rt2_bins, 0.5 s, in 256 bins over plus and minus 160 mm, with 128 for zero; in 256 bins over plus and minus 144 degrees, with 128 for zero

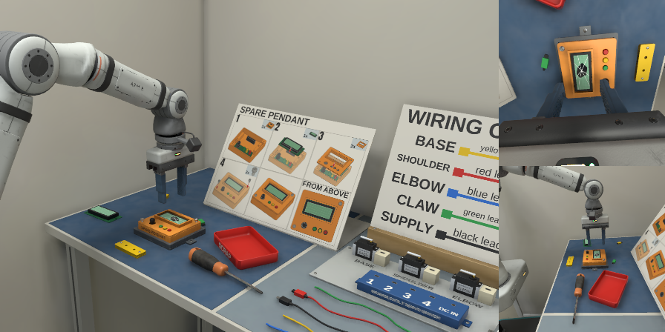R 598 -2 100, 1 0 -100, -100 9 -1, 52. Camera -247 -787 566, 79 52 -32, 56 -83 2

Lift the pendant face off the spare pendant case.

0 128 128 99 128 128 128 134
